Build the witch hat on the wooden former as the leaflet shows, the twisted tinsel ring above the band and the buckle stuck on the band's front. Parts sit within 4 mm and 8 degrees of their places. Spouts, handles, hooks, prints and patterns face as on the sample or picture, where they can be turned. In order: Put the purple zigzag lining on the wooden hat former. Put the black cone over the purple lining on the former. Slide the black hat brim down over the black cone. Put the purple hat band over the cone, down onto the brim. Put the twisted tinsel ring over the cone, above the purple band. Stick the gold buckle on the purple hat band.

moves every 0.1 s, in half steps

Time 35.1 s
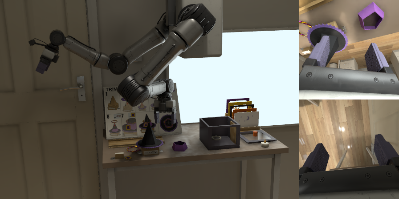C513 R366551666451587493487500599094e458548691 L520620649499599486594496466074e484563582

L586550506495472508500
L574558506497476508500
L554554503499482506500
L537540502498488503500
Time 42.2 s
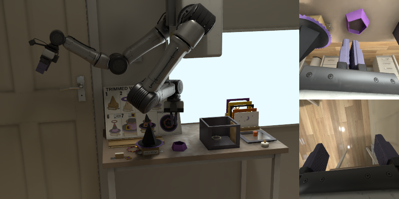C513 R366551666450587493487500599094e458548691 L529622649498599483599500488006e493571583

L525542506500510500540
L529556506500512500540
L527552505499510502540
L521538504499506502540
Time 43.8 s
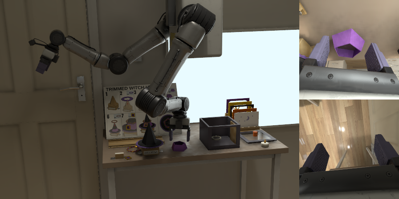C513 R366551666450587493487500599094e458548691 L535644650496598483598500480075e502576588

L502522501
hold
hold
L498500499500500500497
hold
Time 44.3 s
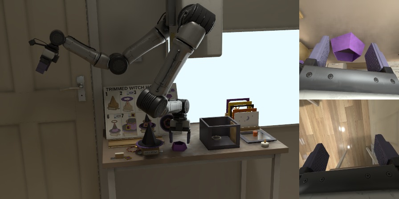C513 R366551666450587493487500599094e458548691 L535646650496598483598500480075e503577588

L500500500
hold
L500500500500500500497
L500500500
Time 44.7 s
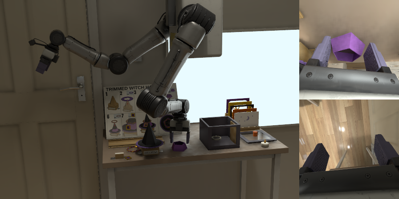C513 R366551666450587493487500599094e458548691 L535646650496598483598500480069e503577588

L500500500500500500497
hold
L500500500500500500497
hold
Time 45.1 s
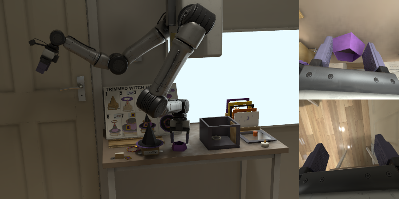C513 R366551666450587493487500599094e458548691 L535646650496598483598500480063e503577588

L500500500500500500497
hold
hold
L500500500500500500497
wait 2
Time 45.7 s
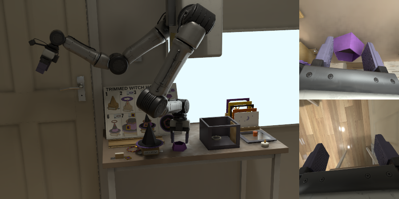C513 R366551666450587493487500599094e458548691 L535646650496598483598501480059e503577588

hold
L500500500500500500497
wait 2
L497480501e487492501
L494456499500498500500e478486498
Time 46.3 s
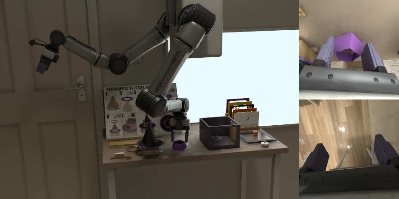C513 R366551666451587493487500599094e458548691 L535643650496598483598500480057e502577588

L483432497500496500497
L475416494500494500500
L469406493500492500500
L463404491500490500497
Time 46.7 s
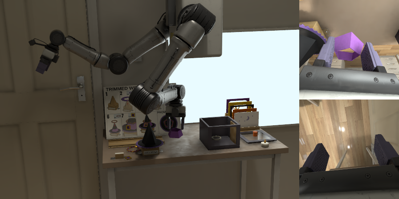C513 R366551666450587493487500599094e458548691 L530624649497598483599500484053e495572585

L450410490498486499500
L437420487498482499497e455462477
L425430484500480500500e438442478
L421442483500480500497e433430479
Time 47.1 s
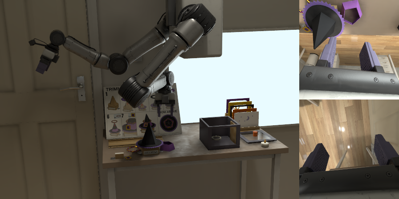C513 R366551666450587493487500599094e458549691 L516608646499598483600500497047e485563580

L450468490500486500500e458452488
L483492497500494500497
hold
L500500500499500502497
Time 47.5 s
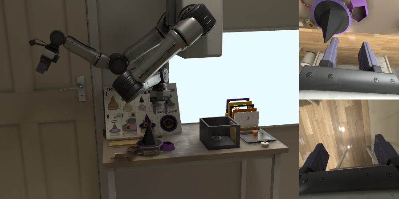C513 R366551666451587493487500599094e458548691 L512606645500598483600500502041e480557578

hold
L500500500500500500497
hold
L500500500500500500497
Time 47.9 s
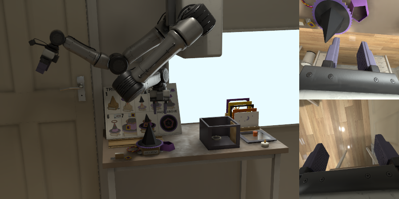C513 R366551666450587493487500599094e458548691 L512606645500598482600500502035e480557578

hold
L500500500500500500497
L500500500
L500500500500500500497
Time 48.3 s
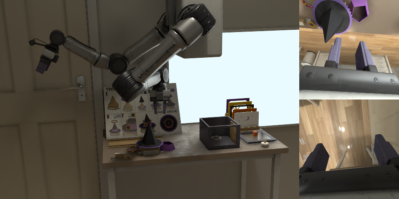C513 R366551666450587493487500599094e458548691 L512606645500598482600500502029e480557578

hold
L500500500500500500497
hold
L500500500500500500497
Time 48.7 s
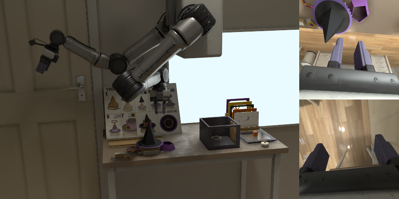C513 R366551666450587493487500599094e458548691 L512606645500598482600501502023e480557578

hold
L500500500500500500497
hold
L500500500500500500497
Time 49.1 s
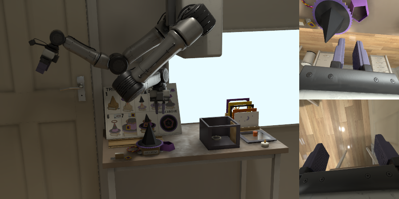C513 R366551666450587493487500599094e458548691 L512606645500598482600501502017e480557578

hold
L500500500500500500497
hold
L500500500500500500497
